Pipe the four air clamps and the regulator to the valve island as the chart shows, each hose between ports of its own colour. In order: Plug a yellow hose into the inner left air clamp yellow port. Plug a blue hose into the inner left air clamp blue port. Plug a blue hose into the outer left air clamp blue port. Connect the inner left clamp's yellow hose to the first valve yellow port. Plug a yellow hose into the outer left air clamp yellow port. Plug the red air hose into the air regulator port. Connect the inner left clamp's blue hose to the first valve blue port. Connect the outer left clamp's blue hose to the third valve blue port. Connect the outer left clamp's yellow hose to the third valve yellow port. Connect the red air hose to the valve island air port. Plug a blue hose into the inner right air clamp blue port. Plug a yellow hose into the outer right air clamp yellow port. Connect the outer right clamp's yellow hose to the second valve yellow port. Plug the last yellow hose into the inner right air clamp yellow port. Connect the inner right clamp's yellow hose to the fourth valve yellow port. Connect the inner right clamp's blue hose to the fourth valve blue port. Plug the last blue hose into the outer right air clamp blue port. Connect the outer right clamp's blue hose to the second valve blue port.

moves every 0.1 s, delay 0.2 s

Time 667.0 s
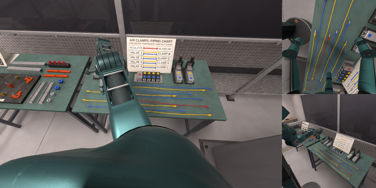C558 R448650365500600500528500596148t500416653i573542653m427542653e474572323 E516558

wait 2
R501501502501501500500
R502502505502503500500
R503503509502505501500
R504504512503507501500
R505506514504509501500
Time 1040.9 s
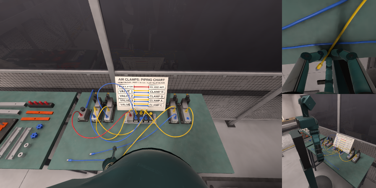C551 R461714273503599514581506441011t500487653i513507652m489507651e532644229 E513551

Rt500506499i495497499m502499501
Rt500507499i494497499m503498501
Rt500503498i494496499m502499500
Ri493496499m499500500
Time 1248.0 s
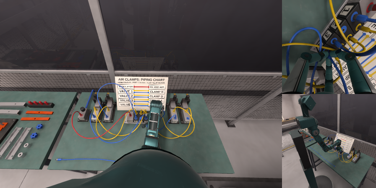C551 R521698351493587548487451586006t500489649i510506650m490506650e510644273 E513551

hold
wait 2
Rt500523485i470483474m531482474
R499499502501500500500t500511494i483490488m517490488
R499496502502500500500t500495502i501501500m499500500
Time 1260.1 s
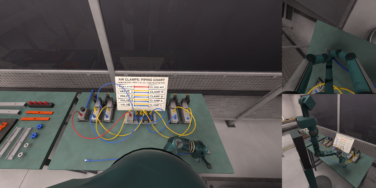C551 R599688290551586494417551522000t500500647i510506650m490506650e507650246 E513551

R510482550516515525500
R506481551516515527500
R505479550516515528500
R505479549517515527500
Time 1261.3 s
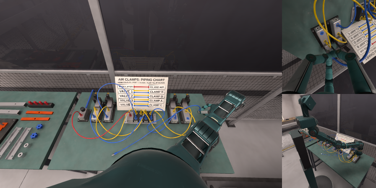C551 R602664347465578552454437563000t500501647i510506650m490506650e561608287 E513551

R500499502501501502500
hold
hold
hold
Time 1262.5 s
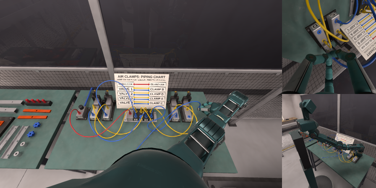C551 R602665348463576554457435562000t500501647i510506650m491505650e563605287 E513551

R500521500e500522500
R500523500e500523500
R500523500e500523500
R500522500e499523499
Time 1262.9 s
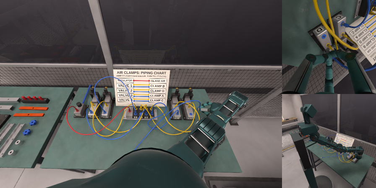C551 R602665348463576554457435562000t500501647i510506650m491505650e563606287 E513551

R500518500e499523499
R500512500e499519499
hold
hold
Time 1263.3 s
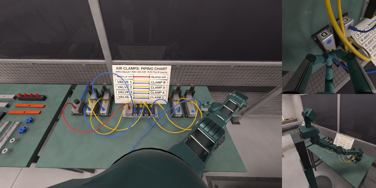C551 R602663348464576554457435562000t500501647i510506650m491505650e563606287 E513551

hold
hold
hold
hold
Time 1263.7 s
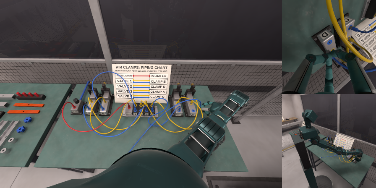C551 R602663348464576554457435562000t500501647i510506650m490506650e563606287 E513551

hold
hold
hold
hold
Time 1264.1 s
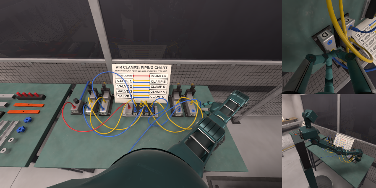C551 R602663348464576554457435562000t500501647i510506650m490506651e563606287 E513551

hold
hold
hold
hold
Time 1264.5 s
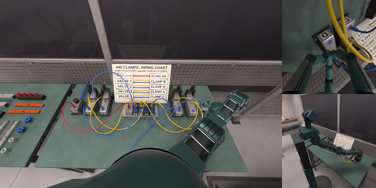C551 R602663348464576554457435562000t500501647i510506650m490506651e563606287 E513551

R498500500
R496500500501501501500
R492501500501502502500
R490502499502502503500
R489502499502502504500
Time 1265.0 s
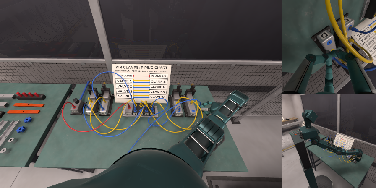C551 R601663348463575555458434562000t500501647i510506650m490506651e562608287 E513551

R490501499502502503500
R492501500501501502500
R494501500501500502500
hold
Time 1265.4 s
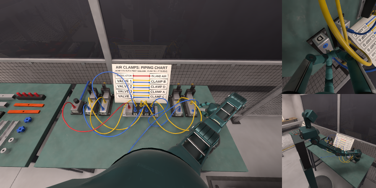C551 R597664348462572558463431562000t500501647i510506650m490506651e559613285 E513551

hold
R500500500
hold
hold
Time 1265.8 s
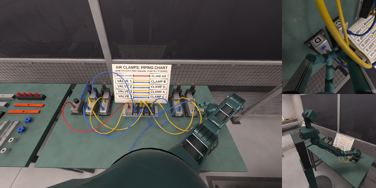C551 R596664348461571558464430561000t500501647i510506650m490506651e559613284 E513551

hold
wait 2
R500502500
R500504500501500500500
R500507499
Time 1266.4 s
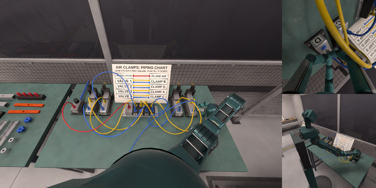C551 R596665348461571559463430561000t500501647i510506650m490506651e559613285 E513551

R500509499
R500509500
R500508500
R500508500
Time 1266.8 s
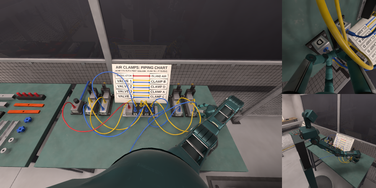C551 R596668348461570559463429560000t500501647i510506650m490506651e560614284 E513551

R500508500
hold
hold
R499507500
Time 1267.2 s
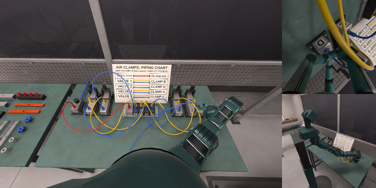C551 R596668348461570560463429560000t500501647i510506650m490506651e560613285 E513551

hold
hold
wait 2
R500504500t500517487i469482473m531482472
R500501500t500503497i482490488m518490487
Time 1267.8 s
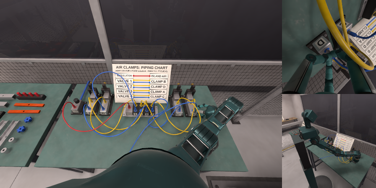C551 R596668348461570560463428559000t500501647i510506650m490506651e560613285 E513551

R499499501498500498500t500486504i500500499m500500499
R498498503496500497500t500480506i507504502m493504502
R496496505494499496500t500482505i508505502m491505502
R495495507493499494500i508505503m491505503
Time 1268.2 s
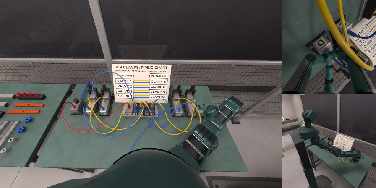C551 R596668348462572558462430561003t500495648i511506650m490506651e558614285 E513551

R495495506494499494500m496502501
R497497504496499497500
Rm501499499
R500499501500500499500i499500500
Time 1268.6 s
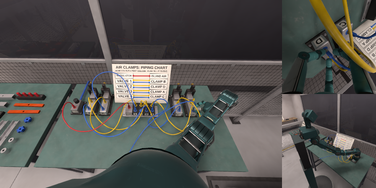C551 R594666350467579551457439567026t500480652i519511653m482511653e557613288 E513551

hold
Ri499499499
Ri499499499
hold
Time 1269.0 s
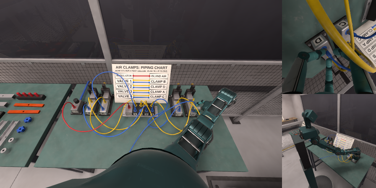C551 R594666350467580551456440567025t500480652i519511653m483510652e556613289 E513551

Ri499499500
hold
hold
R500500500497500499500t500502499i498499499m501499499
R499500501495500497500t500507497i492495496m508496496
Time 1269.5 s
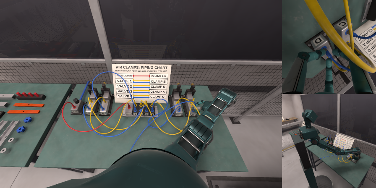C551 R594666350467580551456440566024t500480652i517510653m483510652e556613289 E513551

R498499502493500495500t500501499i498499499m501499499
R498499502490500493500t500505498i492495496m507496497
R499499502491500494500t500509496i488493493m511493494
R499500501494500496500t500512494i485491491m515492492
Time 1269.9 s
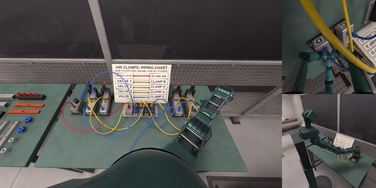C551 R594666350473587542452450572015t500484651i513507650m486508650e554611293 E513551

R500500500t500510496i487493493
R500500500t500507497i490494495m510494495
Rt500506498i492495496m508496496
Rt500504498i493496497m506496497
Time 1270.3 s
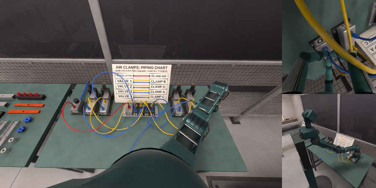C551 R594666351476590537451456575009t500487650i510506650m489506649e554610295 E513551

Rt500502500i497498499m503498500
Rt500501500i499499500m501499500
Rt500500501i499500500m500500501
hold
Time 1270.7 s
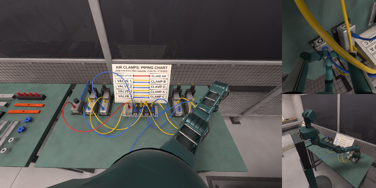C551 R594666351476590537451456575010t500486651i511506651m488507650e554610295 E513551

Rt500499501i500500501m499500501
hold
hold
Rt500507497i490494495m509495495
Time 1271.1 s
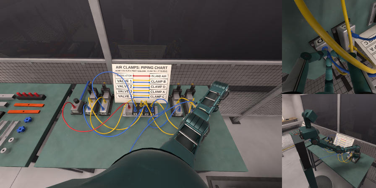C551 R594666351476590537451456575012t500485652i512507652m487507651e554610295 E513551

Rt500518490i477487484m522487485
Rt500528482i467481471m533481472
Rt500529480i465480468m534480469
hold
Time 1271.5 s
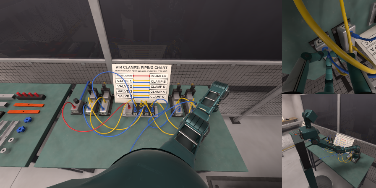C551 R594666350476590537451456575007t500488650i510506651m490506650e554610295 E513551

hold
R499500502
R499503502500500500500
R499506502
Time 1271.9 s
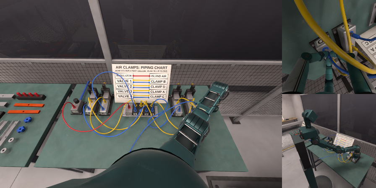C551 R594666350476590537451456575006t500489650i509505650m490506650e554610295 E513551

R498511502
R498514502
R498515503
R498515503
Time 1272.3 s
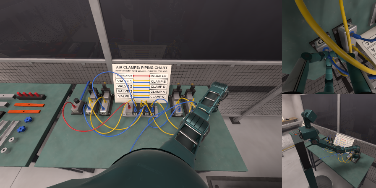C551 R595667351477590537450456575006t500489649i510506650m490506650e554609296 E513551

hold
R497511503
hold
hold
R497510503
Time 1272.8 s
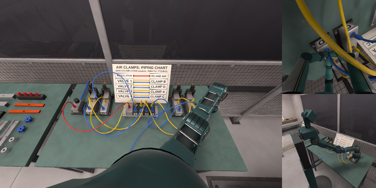C551 R595668351477590537450456575006t500489649i509505650m490506650e554609296 E513551

R498508502
R498505502
R498501502
R498500502
R499498501
hold
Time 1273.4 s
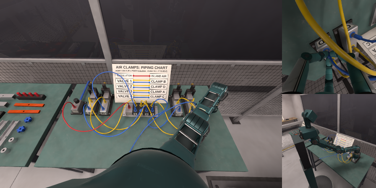C551 R594668350476590537451456575006t500489650i509505650m490506650e554610295 E513551

hold
Rt500526483i468481471m532482472
Rt500527482i466481469m533481470
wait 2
Rt500524484i469482473m530482474
Rt500512493i483490487m517490488
R499496501t500496500i502501499m499501499
R500492500t500490502i509505502m492505502
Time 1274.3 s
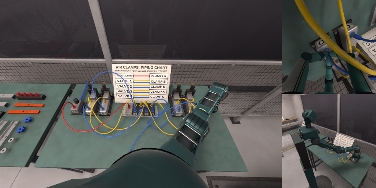C551 R594668350476590536451456575006t500489650i510506650m490506650e553610295 E513551

R502486498501500499500t500490502i510506502m491505502
R504481494501500498500t500492502i510506503m492505503
R507479489502499497500t500498501i507504502m497502502
R511476487504498496500
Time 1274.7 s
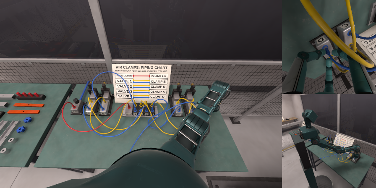C551 R595661349478590538450456574028t500478652i519511653m481511652e554611294 E513551

R513473486505498493500i501501500m501499500
R512471486506497490500i498499500
R509468487507496487500i497498499
R507467488508496485500
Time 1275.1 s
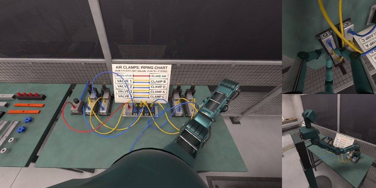C551 R600651344486589543443457570029t500478653i521512653m481511653e553616289 E513551

R505467489508496484500
R504470490508496485500
R504477493506496488500
R503485496504497492500
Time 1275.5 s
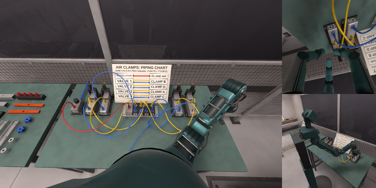C551 R603636339503585553430464561027t500478653i519511652m482511653e551622284 E513551

R501493499
R500498500
hold
hold
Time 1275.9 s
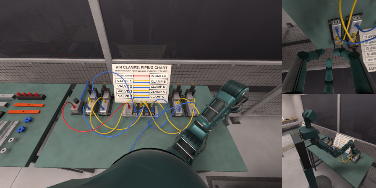C551 R604632338508582556426467558027t500478653i519511652m482511653e550623283 E513551

hold
R500496500e499496500
R500489500e499490500
R500482500e500483500
R500477500e501479501
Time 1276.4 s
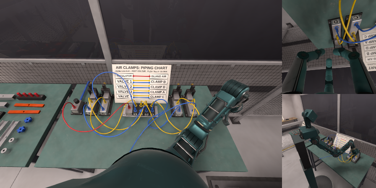C551 R604632338508582556426467558027t500478653i519511652m482511653e550623283 E513551

R500475500e501478501
R500478500e500479500
R500479500e500479500
R500480500e499480500
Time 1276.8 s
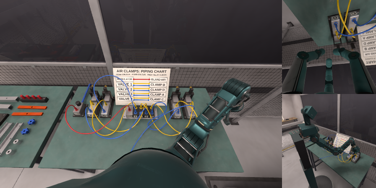C551 R604631338508582556426467558027t500478653i519511652m482511653e551624284 E513551

R500480500e499480500
R500480500e499480500
R499479500e500480500
R499480500e500480500
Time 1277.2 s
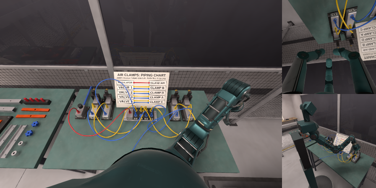C551 R604631338508582556426467558027t500478653i519511652m482511653e551623284 E513551

R500481500e499481499
R500485500e498483498
R500492500e498490498
hold
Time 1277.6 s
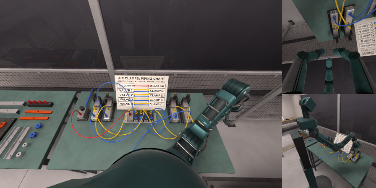C551 R604632338508582556426467558027t500478653i519511652m482511653e550623283 E513551

hold
hold
hold
R495503497500497499500
R488507494499494499500
